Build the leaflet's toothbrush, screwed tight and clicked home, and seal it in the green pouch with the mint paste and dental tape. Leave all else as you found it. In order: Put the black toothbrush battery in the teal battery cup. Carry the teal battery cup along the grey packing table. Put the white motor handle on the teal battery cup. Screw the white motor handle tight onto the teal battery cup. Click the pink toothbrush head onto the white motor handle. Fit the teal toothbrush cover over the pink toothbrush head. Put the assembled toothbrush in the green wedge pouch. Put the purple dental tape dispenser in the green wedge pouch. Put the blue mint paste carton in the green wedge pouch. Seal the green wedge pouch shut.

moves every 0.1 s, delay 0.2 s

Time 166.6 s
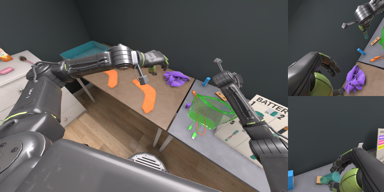C552 R625603357526585546594468506016t514530624i523560625m505562625r490543556l478542551e608592262 L521576349530587539418544465034t515478624i524429625m506429625r490460566l478461559e411560319

R478459504498491498500
R482467503503494497500
R490481501503496498500
hold
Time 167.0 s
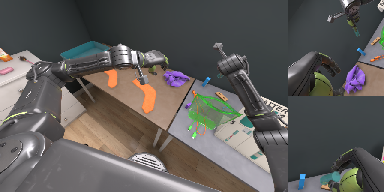C552 R615584360523586546591465521016t514530624i523560625m505562625r490543556l478542551e609584268 L521576349530587539418544465034t515478624i524429625m506429625r490460566l478461559e411560318

hold
R500499499
hold
B499497499
B499493498
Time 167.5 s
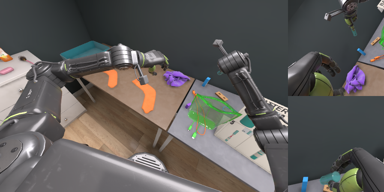C552 R613581360522585548590463523016t514530624i523560625m505562625r490543556l478542551e609583269 L521576349530587539418544465034t515478624i524429625m506429625r490460566l478461559e411560318

R501499498 B498488497
B497483496
B496479495
B495474494
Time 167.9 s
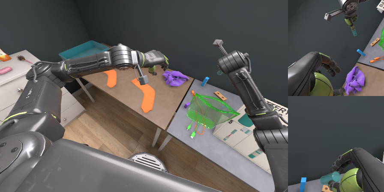C552 R614581360523585548590463523016t514530624i523560625m505562625r490543556l478542551e610583268 L521576349530587539418544465034t515478624i524429625m506429625r490460566l478461559e412560318

B494470492
B493466491
B493462490
B492458490
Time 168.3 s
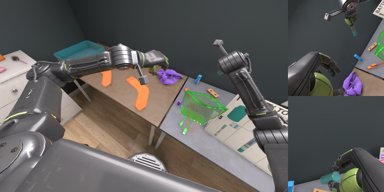C552 R614581360523585548590463523016t514530624i523560625m505562625r490543556l478542551e611583267 L521576348530587539418544465034t515478624i524429625m506429625r490460566l478461559e414560318

B491454489
B490451487
B489448486
B489445486
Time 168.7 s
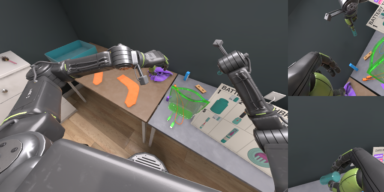C552 R614581360523585548590463523016t514530624i523560625m505562625r490543556l478542551e609583268 L521576349530587539418544465034t515478624i524429625m506429625r490460566l478461559e412560318

B489442486
B488440485
B487438484
B487436484
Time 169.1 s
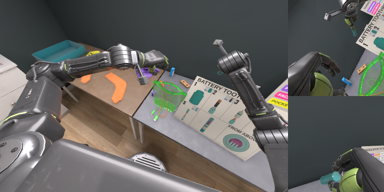C552 R614581360523585548590463523016t514530624i523560625m505562625r490543556l478542551e609583268 L521576349530587539418544465034t515478624i524429625m506429625r490460566l478461559e411560318

B487435484
B487434483
B487434482
B486433483
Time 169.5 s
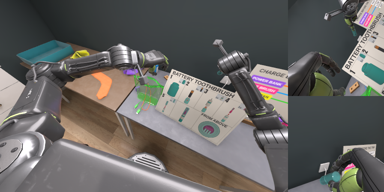C552 R613581360522585548590463523016t514530624i523560625m505562625r490543556l478542551e609583268 L521576349530587539418544465034t515478624i524429625m506429625r490460566l478461559e411560318

B486433483
B487433483
B487434483
B487434484
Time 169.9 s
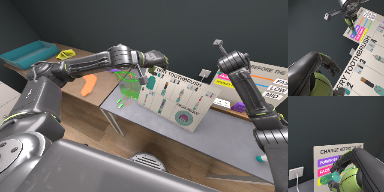C552 R613581360522585548590463523016t514530624i523560625m505562625r490543556l478542551e609583268 L521576349530587539418544465034t515478624i524429625m506429625r490460566l478461559e411560318

B487436484
B487437484
B487439484
B488441485
